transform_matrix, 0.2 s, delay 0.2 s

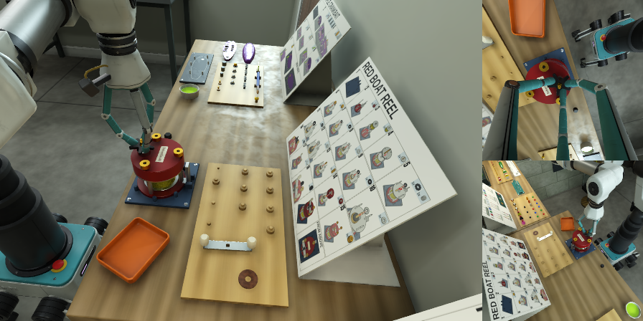R 433 0 120, 0 0 -100, -65 76 0, 17, tips 0 -24 199, 9 5 199, -8 6 200. Base. Camera 662 -470 530, -2 73 -68, 99 8 6
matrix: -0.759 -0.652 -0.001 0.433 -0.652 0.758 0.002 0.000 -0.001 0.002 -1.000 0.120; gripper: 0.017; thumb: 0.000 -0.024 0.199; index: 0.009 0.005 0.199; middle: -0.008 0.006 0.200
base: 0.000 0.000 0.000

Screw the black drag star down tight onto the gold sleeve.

matrix: -0.939 0.343 0.000 0.441 0.343 0.939 0.000 0.000 0.000 0.000 -1.000 0.120; gripper: 0.002; thumb: 0.000 -0.018 0.197; index: -0.006 -0.002 0.193; middle: 0.007 -0.002 0.193
